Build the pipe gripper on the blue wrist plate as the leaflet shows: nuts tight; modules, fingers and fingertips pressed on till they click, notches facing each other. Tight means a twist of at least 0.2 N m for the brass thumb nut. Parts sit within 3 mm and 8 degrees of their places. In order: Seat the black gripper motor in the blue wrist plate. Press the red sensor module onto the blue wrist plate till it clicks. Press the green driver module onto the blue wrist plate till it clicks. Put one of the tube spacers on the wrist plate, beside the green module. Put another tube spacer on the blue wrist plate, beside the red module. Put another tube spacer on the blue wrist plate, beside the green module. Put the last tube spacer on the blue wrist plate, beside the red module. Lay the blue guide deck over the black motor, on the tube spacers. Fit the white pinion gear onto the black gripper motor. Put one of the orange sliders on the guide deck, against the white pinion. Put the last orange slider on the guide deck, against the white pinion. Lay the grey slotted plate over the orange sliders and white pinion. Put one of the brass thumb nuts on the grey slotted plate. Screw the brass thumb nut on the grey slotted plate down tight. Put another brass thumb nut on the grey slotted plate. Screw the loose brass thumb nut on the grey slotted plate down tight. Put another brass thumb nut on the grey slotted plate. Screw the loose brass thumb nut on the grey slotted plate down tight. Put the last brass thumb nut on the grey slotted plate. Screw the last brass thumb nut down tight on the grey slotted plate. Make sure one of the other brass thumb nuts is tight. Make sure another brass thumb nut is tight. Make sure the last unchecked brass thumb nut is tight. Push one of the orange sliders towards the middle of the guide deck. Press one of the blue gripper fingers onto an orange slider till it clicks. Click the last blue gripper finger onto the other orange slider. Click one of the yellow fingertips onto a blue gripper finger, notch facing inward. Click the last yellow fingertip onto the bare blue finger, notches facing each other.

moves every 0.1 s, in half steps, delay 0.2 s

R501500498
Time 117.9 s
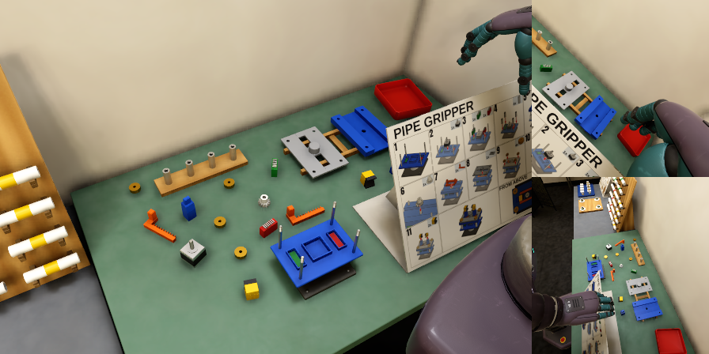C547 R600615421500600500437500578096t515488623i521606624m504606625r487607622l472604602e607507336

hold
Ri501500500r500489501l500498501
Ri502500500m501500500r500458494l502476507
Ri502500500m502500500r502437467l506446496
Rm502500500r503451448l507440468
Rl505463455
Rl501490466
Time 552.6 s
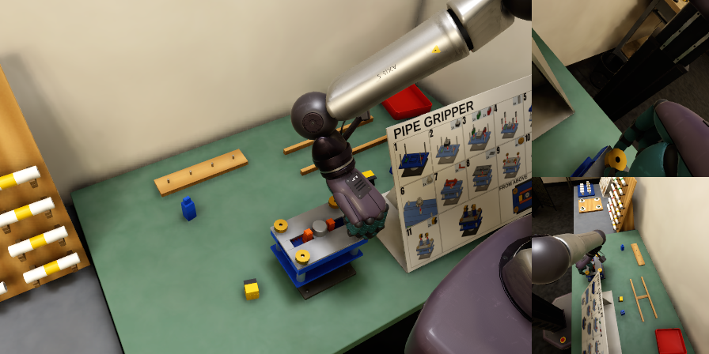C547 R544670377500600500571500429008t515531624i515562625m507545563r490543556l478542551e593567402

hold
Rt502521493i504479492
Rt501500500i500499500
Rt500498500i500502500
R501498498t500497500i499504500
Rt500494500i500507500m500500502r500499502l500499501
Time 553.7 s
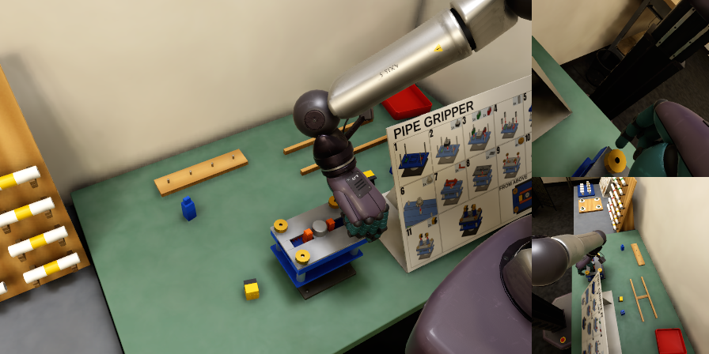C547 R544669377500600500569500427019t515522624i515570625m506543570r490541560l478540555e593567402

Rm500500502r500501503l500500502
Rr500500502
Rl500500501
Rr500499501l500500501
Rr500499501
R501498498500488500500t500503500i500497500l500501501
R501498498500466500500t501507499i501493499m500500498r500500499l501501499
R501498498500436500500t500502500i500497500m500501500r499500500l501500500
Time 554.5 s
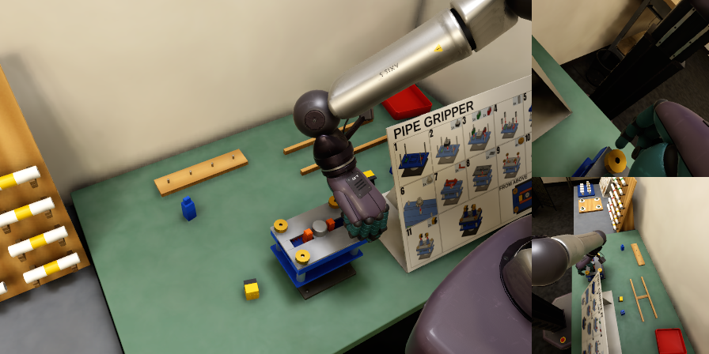C547 R544669377500600500569500427018t515523624i515570625m506543574r490541566l478538559e593567402

R501500498502408501500t499498500i499502500m500500501r500500501e444490499
R501500498502388501500r500500501l500500501
R501498498502378501500
R501498498501374498500i500501500e439478490
R501498498501372498500
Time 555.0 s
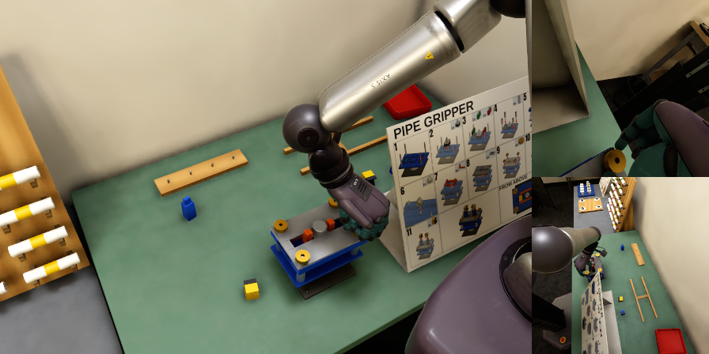C547 R544670377499600500593500463016t515525624i515568625m506543574r490540566l479539559e585566402

R501498498501372498500
R500498500500372500500e470468484
R499498497500382500500
R501498498502396501500
R500498496502424501500e495480491
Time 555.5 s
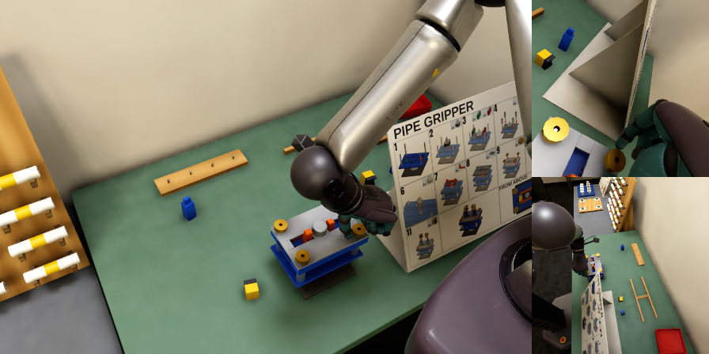C547 R544670377500600500588500547017t515524624i515569625m506543574r490540566l479539560e575560399

R502498496502454501500
hold
hold
Rt501504500i500496500
hold
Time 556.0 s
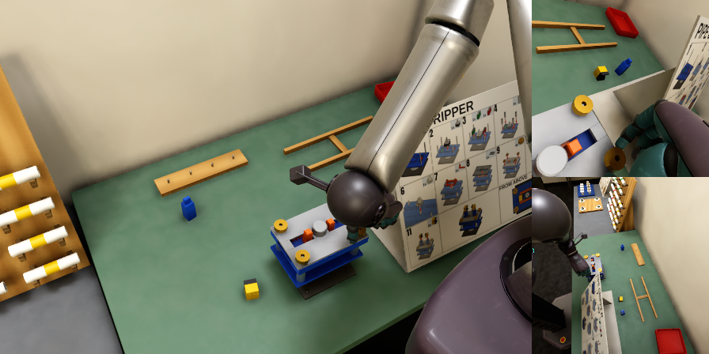C547 R544669377500600500554500584017t515524624i515569625m506543574r490540566l479539560e574556397

Rt500504500i500495500
Rt500503500i499500500
Rt500503500i500501500
Ri501494499
Rt501512497i502484496m500500497r500500498l500500498
Rt502521493i504476492r500500497
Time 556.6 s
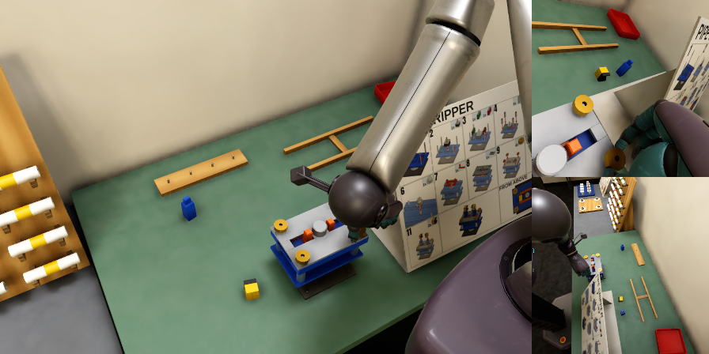C547 R544669377500600500554500584010t515529624i515566626m506543574r490540566l479539560e574556397

R500500500500508500500t502524491i504475490m500500497r500500497l501500497
R500498500500524500500t502525491i504475490m500500497r500500497
R500498500500546500500m500500497r500500497l501501497
R501498498500566500500m500500497r500500497
R501500498500580500500t504525491m500500497r500500497l500500498e508526512
R501500498500588500500t505525491m500500497r500501497l500500498
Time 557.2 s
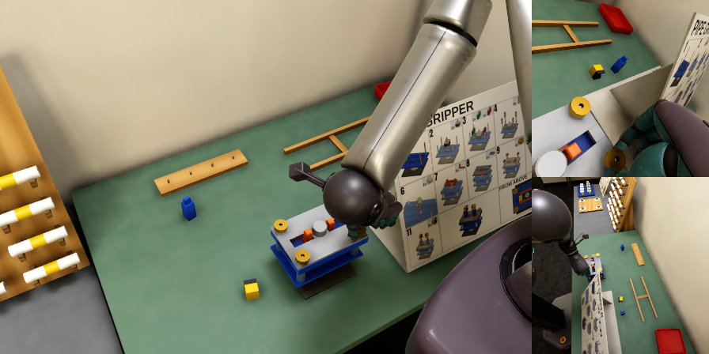C547 R544669377500600500562500578008t514530624i515563625m507543569r490540562l479539556e574557398

R503500499500590500500
R503498499498590499500m500500497r500501498l500501498
R501498498498584499500e527526512
R501498498500574500500
R501500498500556500500m500501499r500501499l500501499
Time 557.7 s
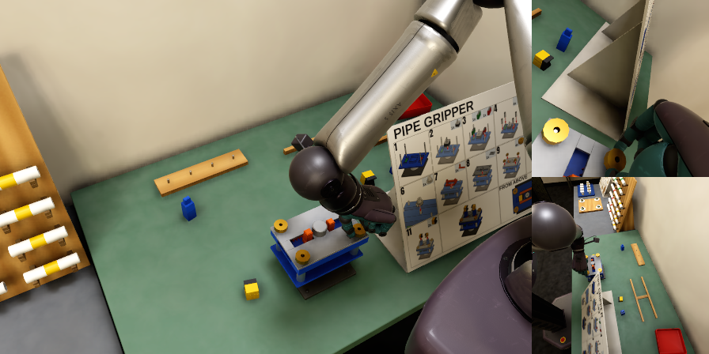C547 R544669377500600501595500532008t514530624i515563625m507543565r490541558l479540552e576562400

hold
hold
Rt506525491i504476491r499501499
R503498499499502502500
hold
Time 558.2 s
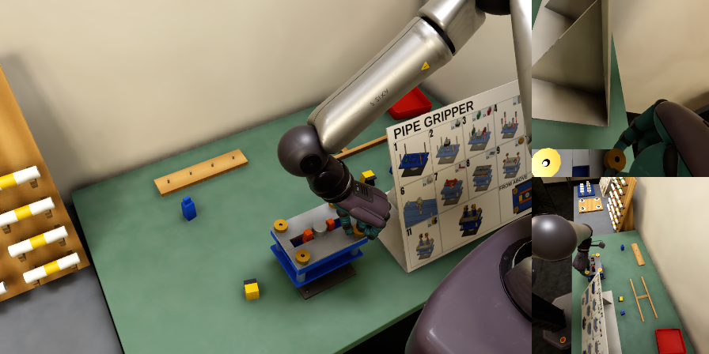C547 R544669377500600500600500497008t514530624i515563625m507544563r490542557l478542551e580565401

hold
hold
hold
hold
R503500499500514500500t505530487i505472488
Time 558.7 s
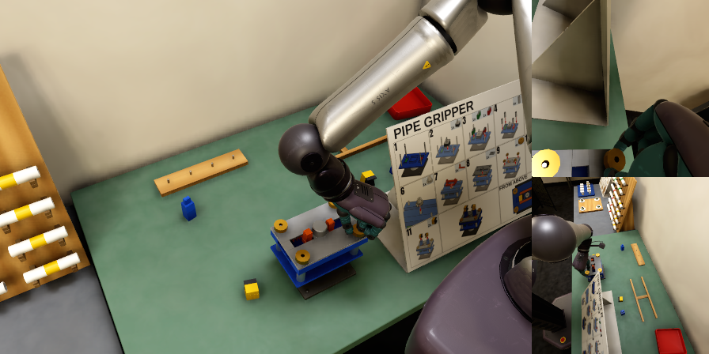C547 R544669377500600500600500496008t515530624i515563625m507544563r490543556l478542551e581564401

R503500499500528500500t506538481i507464481
R502500501500538500500t506539480i507463480
R502500501500542500500t507540479i507462479
R503500499500544500500
R503500499500546500500
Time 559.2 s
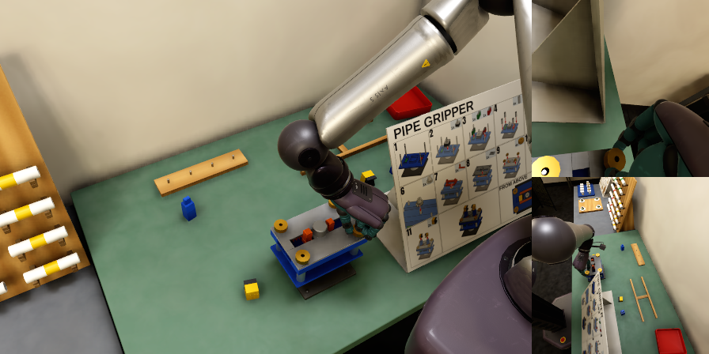C547 R544669377500600500599500485008t514531624i516563625m507544563r490543556l478542551e582565401

R503498499500546500500t509539480
R503498499500546500500
R503500499500544500500e531512503
R503500499500542500500
R504500500500532500500
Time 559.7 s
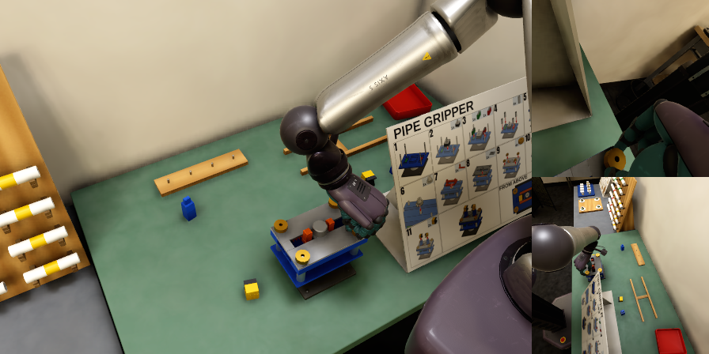C547 R544669377500600500590500456008t515531624i515563625m507544563r490543556l478542551e586566402

hold
hold
hold
hold
R503500499500508500500
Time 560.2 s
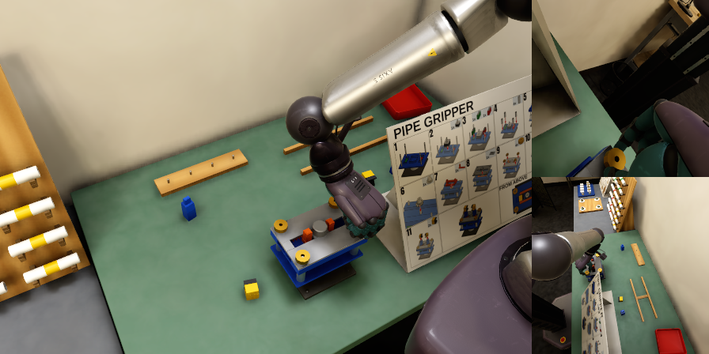C547 R544669377500600500580500439008t516531624i515563625m507544563r490543556l478542551e590567402

R503500499500518500500
R504500500500524500500
R504500500500526500500
R504498500500520500500
hold
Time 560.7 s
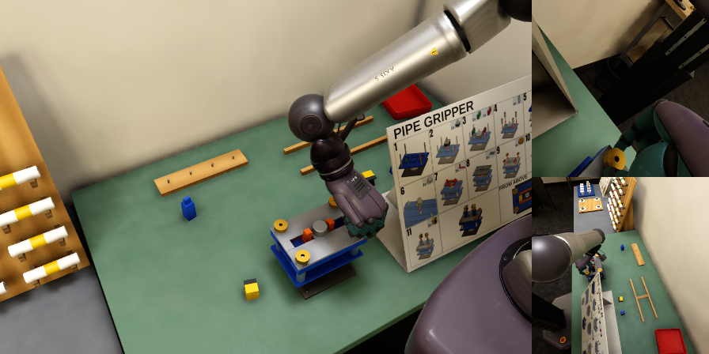C547 R544669377500600500575500434008t516531624i515563625m507544563r490543556l478542551e592567402

hold
hold
hold
Rt504522492i504479492
Rt500499500i500499500
Rt500498500i499502500
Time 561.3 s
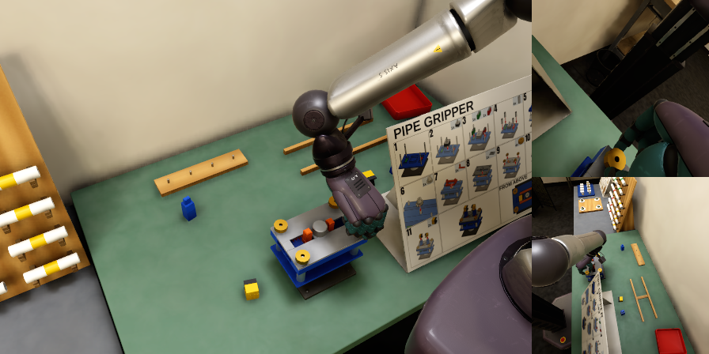C547 R544669377500600500569500428008t515531624i515563625m507544563r490543556l478542551e593568402

R503500499t500497500i499504500
Rt501493500i500507500m500500502r500499502l500499501
Rm500497504r501497503l501497503
Rt500496500i500502500m500498507r500498506l501498505
Rt500500501m500499507r500499504
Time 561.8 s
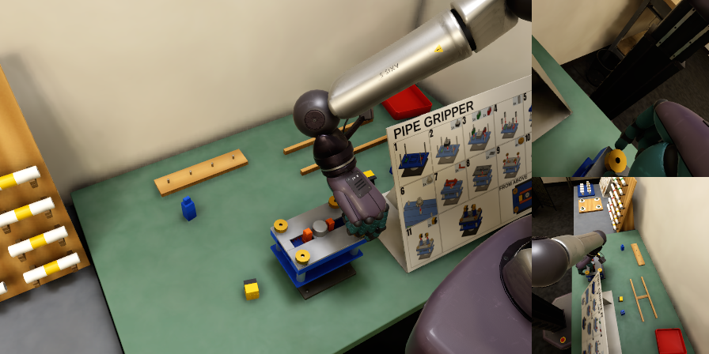C547 R544669378500600500569500428017t515524624i515569626m507544564r490542557l478541552e594567402

Rt500501500m499501506l500500502
Rm500500502r500500502l500500502
Rm500501502r500500502
Rr500500502
Rr500500502l501500502
Rr500500502
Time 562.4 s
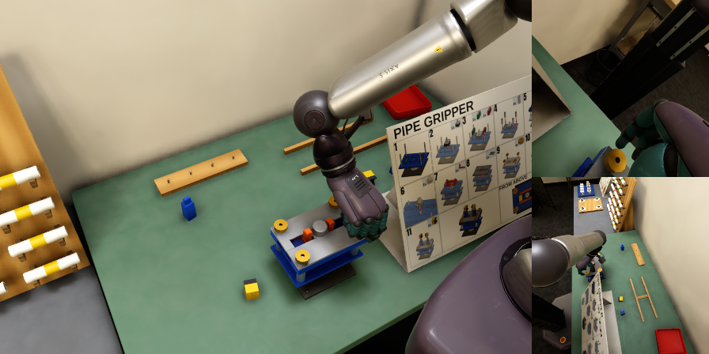C547 R544669377500600500569500428018t515523624i515570626m507543573r490540563l478539557e593568402

Rr500500502
R501498498500486500500t500501500i500499500l500500501
R501498498500460500500
R501500498500426500500
R501500498500394500500e433490498
R501500498502370501500
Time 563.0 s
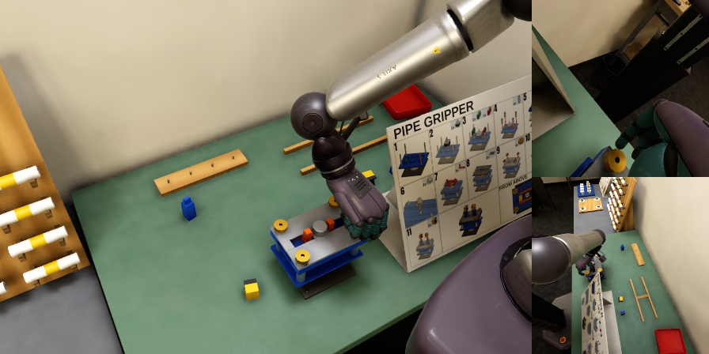C547 R544669377500600500577500436018t515524624i515570626m507543574r490540566l479539560e592567402

R501498498502358501500
R501498498502354501500e437470485
R500498500501352498500
R501498498501362498500e463470484
R501498498501380498500
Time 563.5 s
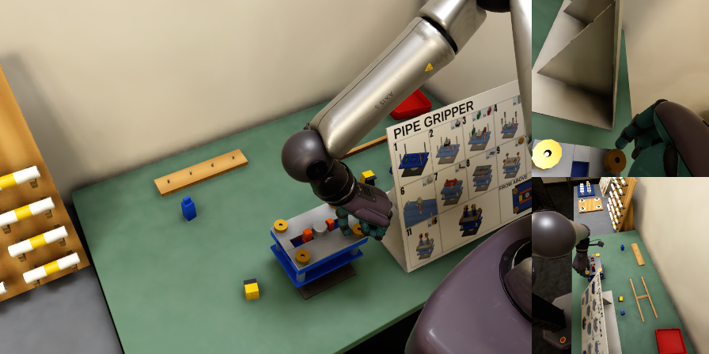C547 R544670377499600500598501518017t515524624i515570626m507543574r490540566l479539560e579563401

R502498496501410498500
R499498497500446500500
R501498498
R501498498
Rt500504500i500494500
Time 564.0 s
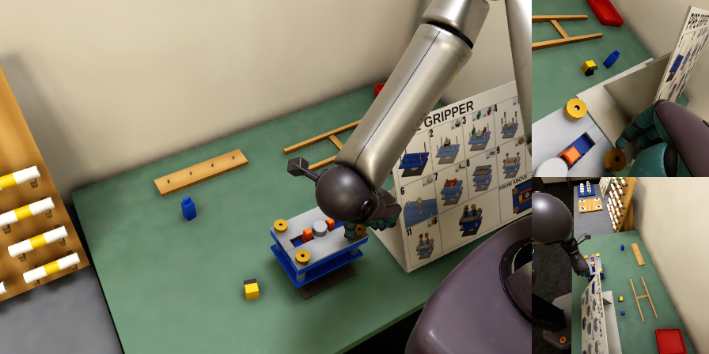C547 R544670377500600500565500576017t515524624i515570626m507543574r490540566l479539560e574558398

hold
Rt500504500i500494500
Rt500504500i500498499
Rt500504500
Rt500504499i501492498
Rt501513496i503482495m500500498r500500497l500500498
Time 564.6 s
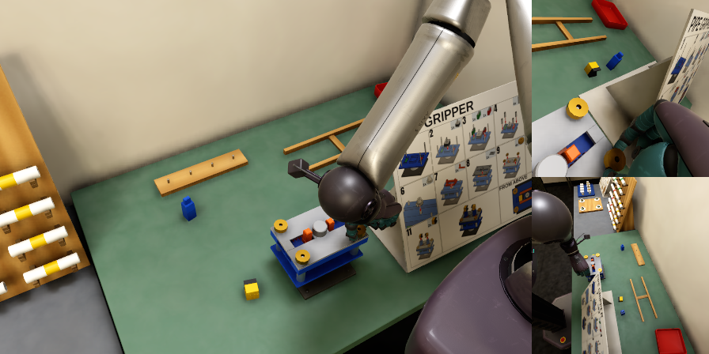C547 R544669377500600500564500577011t515529625i515565626m507543574r490540566l479539560e574557398

Rt502522492i505474491m500500497l501500497
R501500498502508501500t502524491i505473489m500500497r500500497
R500500500502524501500m500500497r500500497l501501497
R500500500500546500500m500500497r500500497e503518508
R501498498500566500500t505524491i505475490m500500497r500500497l500500498
R502498496500580500500m500500497r500500497l500500498
